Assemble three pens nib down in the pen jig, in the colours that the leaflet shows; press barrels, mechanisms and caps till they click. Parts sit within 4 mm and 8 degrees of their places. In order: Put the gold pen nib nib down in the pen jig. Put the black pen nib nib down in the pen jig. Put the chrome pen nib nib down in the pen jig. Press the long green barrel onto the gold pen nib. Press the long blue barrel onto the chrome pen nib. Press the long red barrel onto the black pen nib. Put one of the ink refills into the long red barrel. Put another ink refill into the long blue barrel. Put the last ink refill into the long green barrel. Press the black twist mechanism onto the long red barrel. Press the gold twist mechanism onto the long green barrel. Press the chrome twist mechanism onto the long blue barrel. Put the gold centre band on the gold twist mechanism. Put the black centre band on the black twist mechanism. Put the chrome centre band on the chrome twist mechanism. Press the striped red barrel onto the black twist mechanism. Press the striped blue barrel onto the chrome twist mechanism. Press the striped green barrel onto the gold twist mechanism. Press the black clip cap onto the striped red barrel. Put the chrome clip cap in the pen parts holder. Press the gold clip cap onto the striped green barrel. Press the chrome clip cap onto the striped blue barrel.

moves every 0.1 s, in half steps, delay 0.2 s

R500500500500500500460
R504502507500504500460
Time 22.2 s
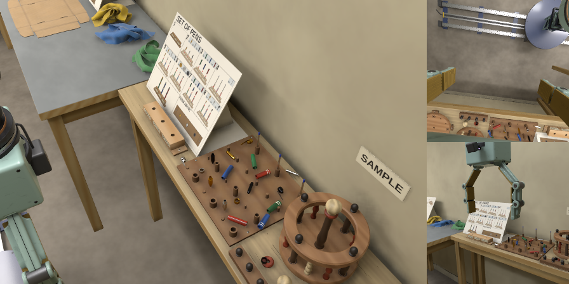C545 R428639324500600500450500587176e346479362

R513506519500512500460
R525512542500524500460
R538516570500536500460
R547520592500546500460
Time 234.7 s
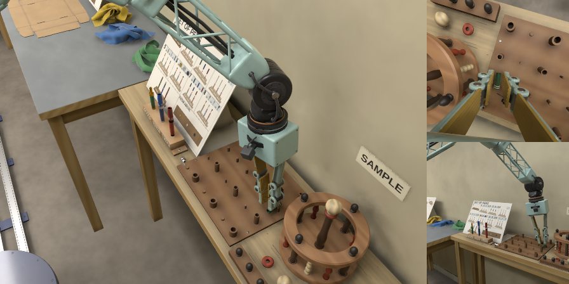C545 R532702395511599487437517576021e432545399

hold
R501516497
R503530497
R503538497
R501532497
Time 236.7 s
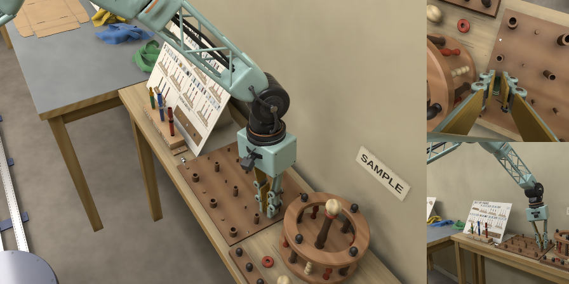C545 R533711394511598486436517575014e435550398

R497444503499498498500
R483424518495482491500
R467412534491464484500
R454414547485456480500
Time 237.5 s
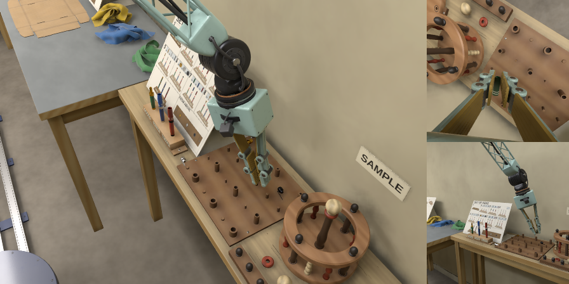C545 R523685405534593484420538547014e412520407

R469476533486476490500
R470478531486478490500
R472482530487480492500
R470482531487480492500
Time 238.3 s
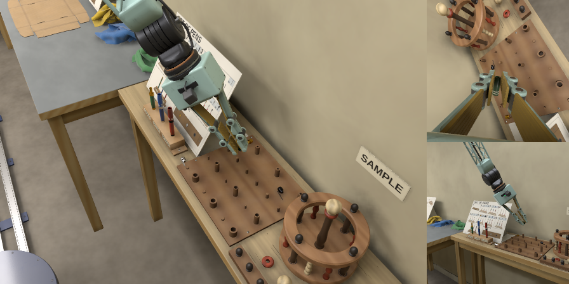C545 R510674420555581480418557507014e397509418

R452480552472472484500
R438478567464466480500
R424476582454460477500
R421478592449460473500
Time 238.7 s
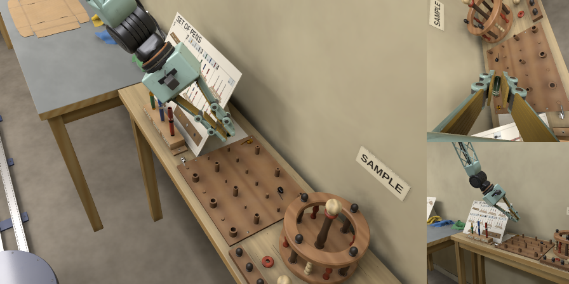C545 R500670430567571479426564480014e390506428

R420484590447464473500
R423490585447470473500
R424494582447474473500
R426498582445478474500
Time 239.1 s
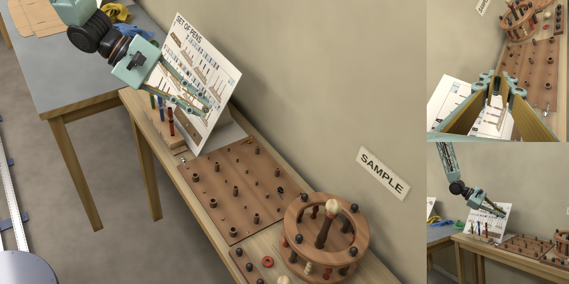C545 R483665449584551480449560438014e383511450

R424502582442482473500
R421506585442484471500
R419512586440486471500
R419516586442490471500
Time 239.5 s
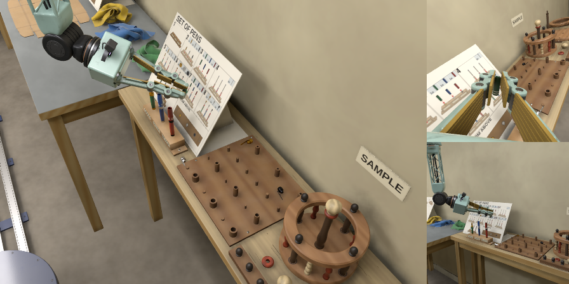C545 R467665467594528481471537412014e378526478

R417524587449494475500
R419532586461498479500
R428536575479500486500
R445540556
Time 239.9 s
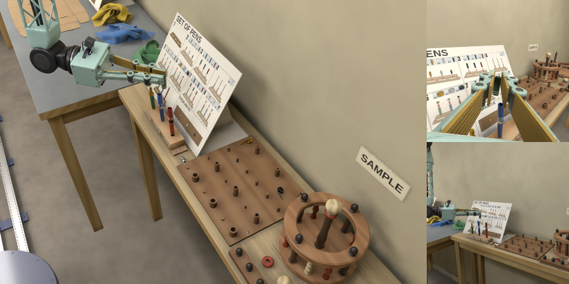C545 R450668485598505482482506402014e367548507

R470534531497500499500
R489524510
R499512498
hold
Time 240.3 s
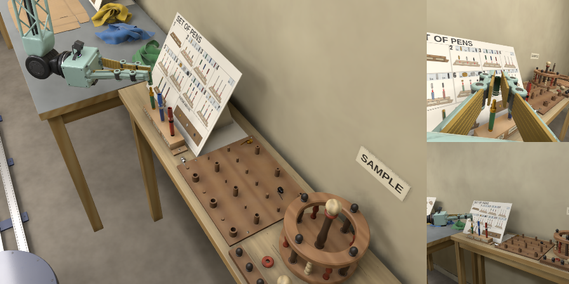C545 R440676496598499482482500402014e360559517

hold
R502508499
R502514499
R502514499
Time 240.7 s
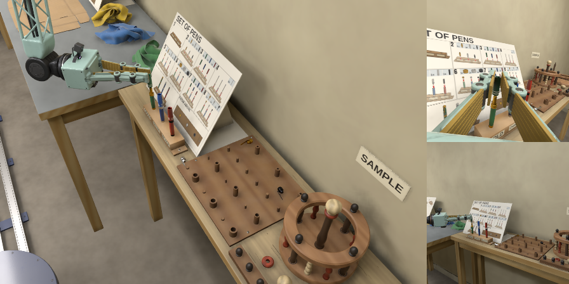C545 R440676496598500482482500402014e360559517

R500508500
hold
hold
R500500500
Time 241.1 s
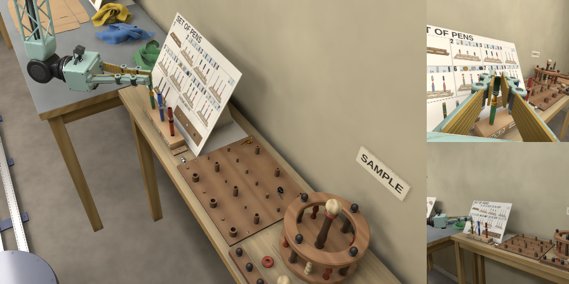C545 R440679496598499482482500402014e361561518

hold
R500502500
R500508500
R500516500
R500518500
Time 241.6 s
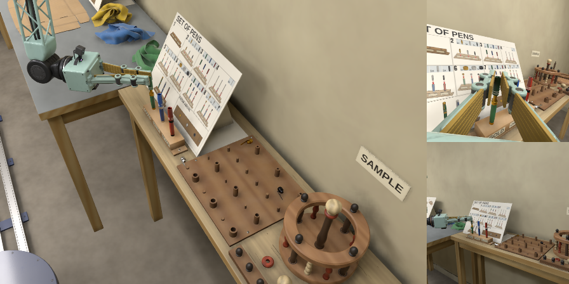C545 R440679496598500482482500402014e361562518

R501518502
R500514500
R500512500
R500510500
